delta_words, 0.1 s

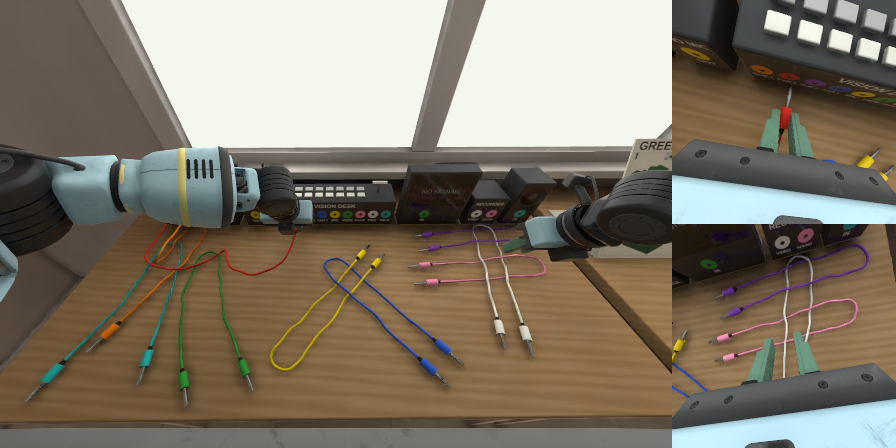R 384 377 299, -1 91 42, 100 1 1, 27. L -109 442 419, 0 90 43, 100 -1 0, 13. Base. Head 0 46. Camera 503, 0 72 70, 100 0 0

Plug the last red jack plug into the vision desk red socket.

R right 0 L left 1 down 2 away 1 tipaway 0 close 13 B500500500 E500500
